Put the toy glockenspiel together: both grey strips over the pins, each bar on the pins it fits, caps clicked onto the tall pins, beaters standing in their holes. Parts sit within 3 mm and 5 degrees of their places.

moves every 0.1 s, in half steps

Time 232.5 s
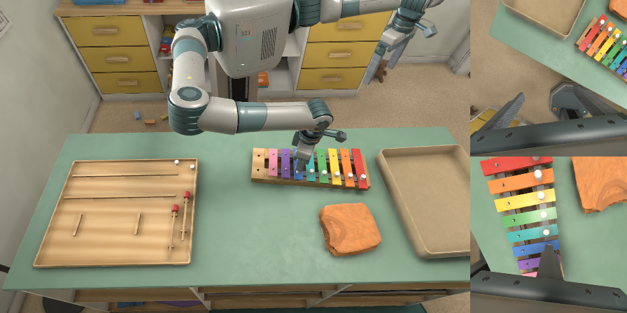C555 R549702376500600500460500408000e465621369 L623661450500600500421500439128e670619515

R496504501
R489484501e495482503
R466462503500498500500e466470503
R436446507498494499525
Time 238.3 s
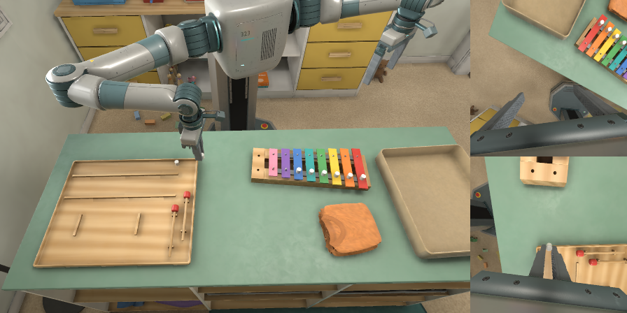C555 R465695385500600500484500401015e381626398 L622661450500600500421500439128e670619515

R632494490e629458406
R632494490
R632494490
R630496489
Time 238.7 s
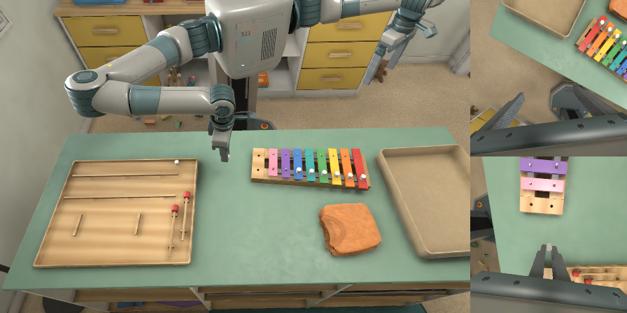C555 R487694383500600500484500401015e403619383 L623661450500600500421500439128e670619515

R630496487498498499500
R630496487
R632496488e634484459
R632496490e632484469
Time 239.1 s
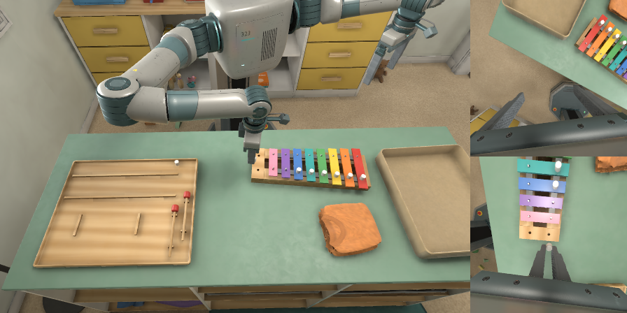C555 R510694381499600500485500401015e427617374 L623661450500600500421500439128e670619515

R630496489
R622506489
R607518489
R575532492
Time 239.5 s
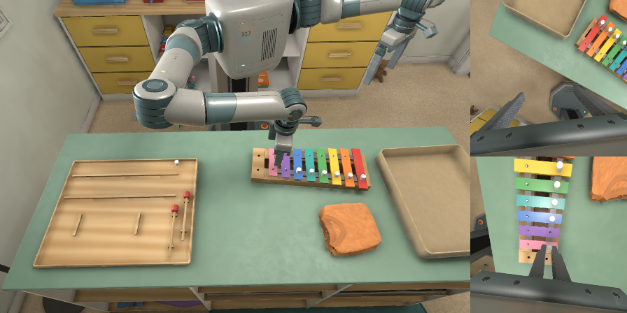C555 R532695379499600500485500401015e448616370 L623661450500600500421500439128e670619515

R540538497
R513528499
hold
hold
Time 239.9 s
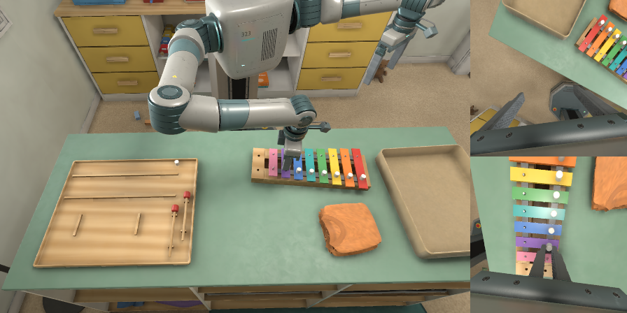C555 R537700378500600500485500401015e454619369 L623661450500600500421500439128e670619515

hold
R498500501
hold
hold
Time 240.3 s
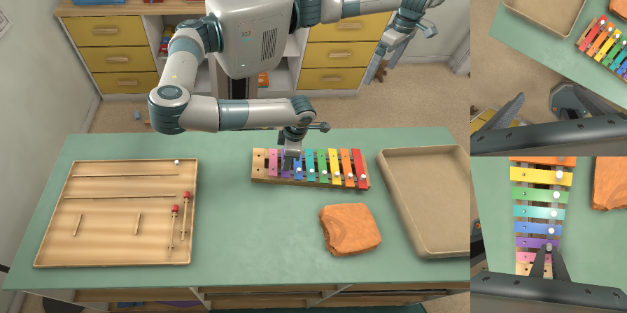C555 R537700378500600500485500401015e454619369 L623661450500600500421500439128e670619515

R496498501
R494498500
hold
hold
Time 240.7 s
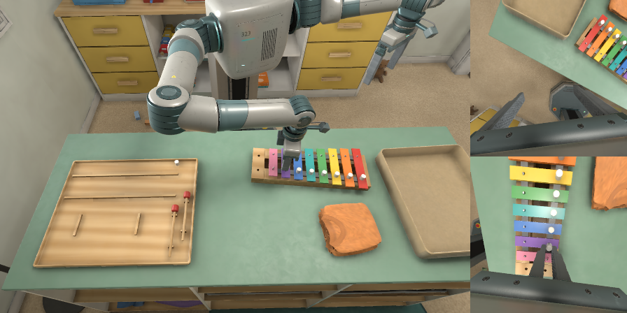C555 R537700378500600500485500401015e453619369 L623661450500600500421500439128e670619515

hold
R498500499
R496504501
R496506501
R496510501
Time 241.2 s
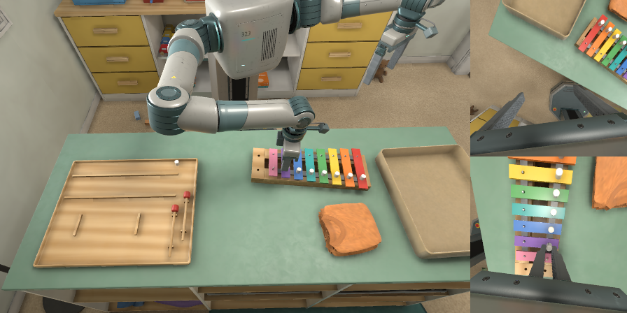C555 R537701378500600500485500401015e453620369 L623661450500600500421500439128e670619515

R498510501
R498510501
R498510501
R498510501
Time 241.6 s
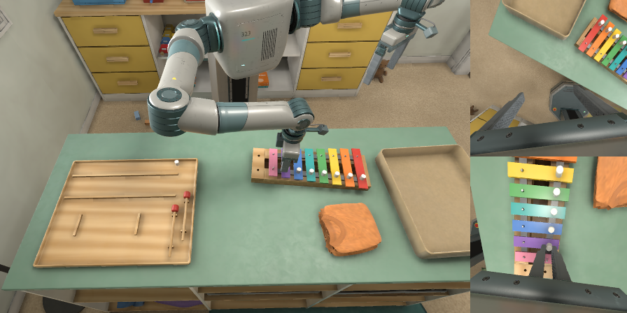C555 R536703378500600500485500401015e453621369 L623661450500600500421500439128e670619515

R498514501
R498514501
R498510501
R498506501
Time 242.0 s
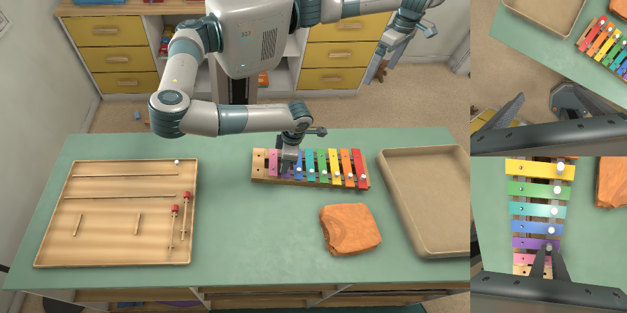C555 R536705378500600500485500401015e453622369 L623661450500600500421500439128e670619515

hold
hold
R498500501500500500510
R498500499500500500507
hold
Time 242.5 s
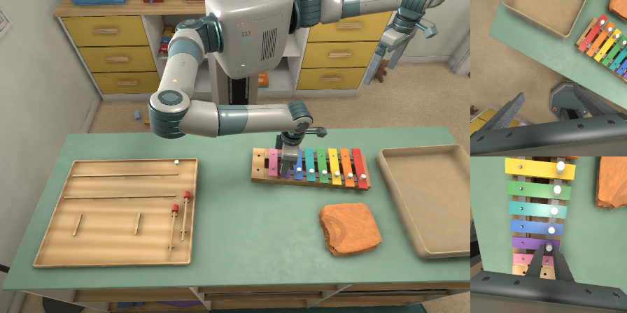C555 R536706378500600500485500401022e453622369 L623661450500600500421500439128e670619515

hold
R499496502
R501486502
R504476501
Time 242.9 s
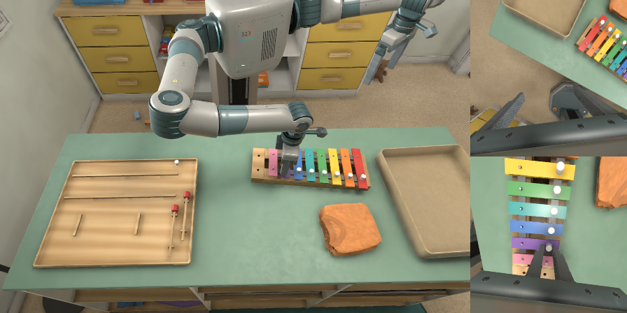C555 R537705378500600500485500401022e453622369 L623661450500600500421500439128e670619515

R506470500
R506472500
R504480499e506486502
hold
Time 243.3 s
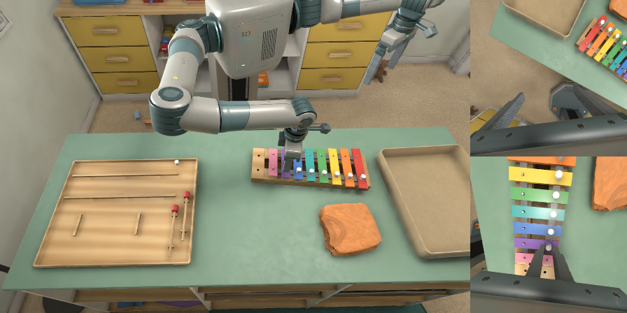C555 R538701378500600500485500401022e454620369 L623661450500600500421500439128e670619515

hold
R498498501500500500478
hold
hold
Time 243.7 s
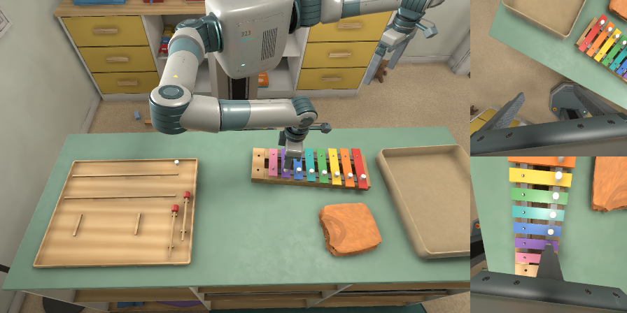C555 R538700378500600500485500401000e455619369 L623661450500600500421500439128e670619515

hold
R498500501
R498510501
R498520501
R498526501
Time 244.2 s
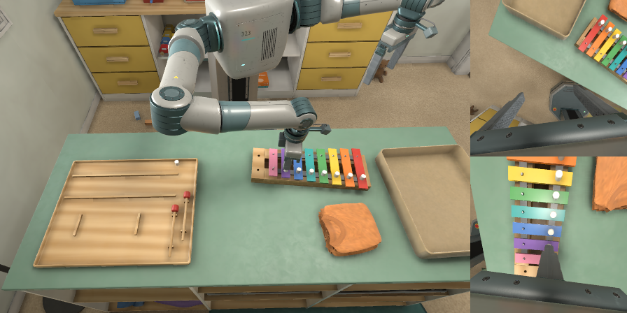C555 R538702378500600500485500401000e455620369 L623661450500600500421500439128e670619515

R498526501
R498526501
hold
hold
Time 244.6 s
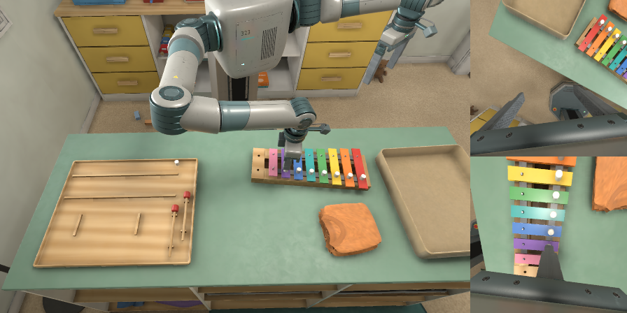C555 R538702378500600499485499401000e455620369 L623661450500600499421500439128e670619515

hold
hold
R498506501
R491486502502502501500
R467464505502512499500
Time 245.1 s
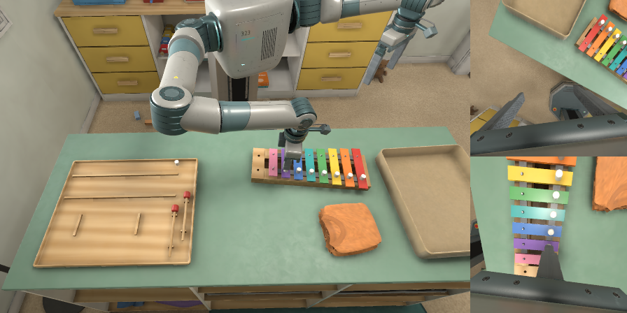C555 R538702378500600500485500401000e455620369 L623661450500600500421500439128e670619515

R439446510501522498525
R406454515499534498500
R387478518500540500500e396482516
R377498517500544500500
